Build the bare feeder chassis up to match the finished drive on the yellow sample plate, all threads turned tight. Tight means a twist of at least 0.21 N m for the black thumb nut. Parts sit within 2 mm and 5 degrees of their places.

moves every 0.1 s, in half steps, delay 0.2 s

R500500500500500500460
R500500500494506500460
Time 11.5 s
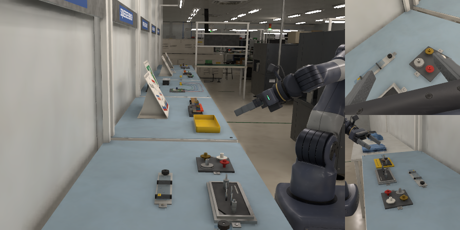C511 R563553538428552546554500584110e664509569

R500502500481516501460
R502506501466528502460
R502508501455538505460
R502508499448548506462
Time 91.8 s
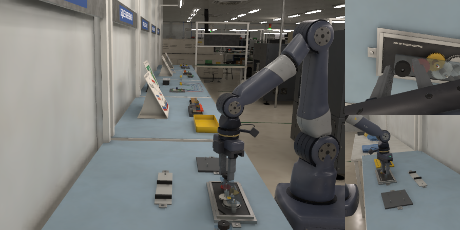C511 R548602513500600501551501414037e612491527

R501500502500388500500
R502498501500390500500
R500498500500390500500
R499500502500390500500
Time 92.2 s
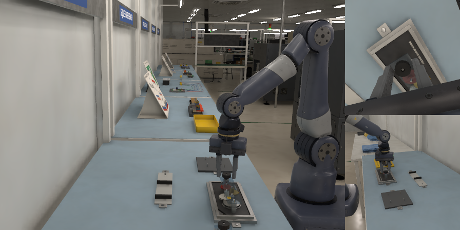C511 R548602513500600501598500481037e612491527

R499500502499388498500
R501500502499388498500
R502500501498390499500
R502500501500388500500
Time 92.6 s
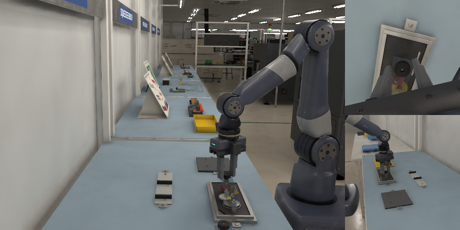C511 R548602513500600500581500559037e612491527

R499498502500396500500
R499498502498436499500
R502500501498478499500
R502500501
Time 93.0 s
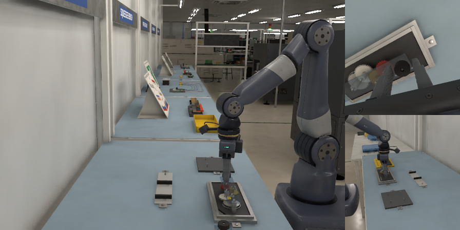C511 R548602513500600501512499599037e612491527

hold
R499500502500500500463
hold
hold
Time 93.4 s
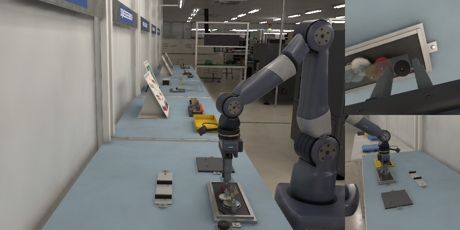C511 R548602513501600500502500600037e612491527

hold
R502498501499508502500
R502498501502546501500
R500500500502586501500
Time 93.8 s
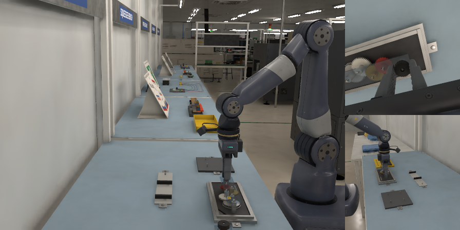C511 R548602513501600500502500600026e611491527

R499500502502604501500
R501500502502606501500
R501500502502608501500
R501500502502608499500
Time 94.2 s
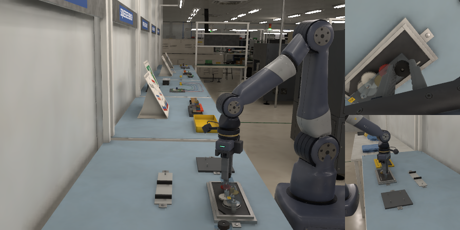C511 R548602513500600500552500585026e612491527

R501500502502608499500
R501500502502608499500
R501500502502606499500
R501500502502608499500
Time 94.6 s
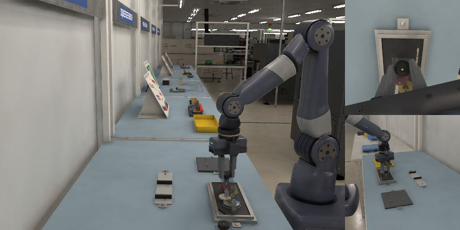C511 R548602513500600500598500520026e612491527

R502500501502608499500
R502500501502608499500
R502500501501610498500
R502500501501610498500
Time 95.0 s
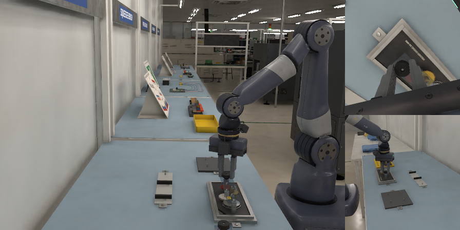C511 R548602513500600500583500444026e612491527

R502500501501606498500
R502500501502606499500
R502500501502606499500
R502500501502606501500
